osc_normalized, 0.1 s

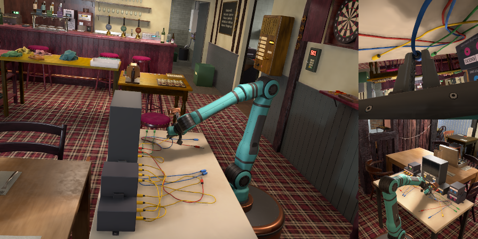R 518 -109 73, 15 -73 -67, 98 20 -1, 11. Camera 1056 1527 767, -32 -89 -32, -95 30 12

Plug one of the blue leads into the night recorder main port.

[0.058, 0.015, 0.000, 0.002, 0.010, 0.115, 1.00]
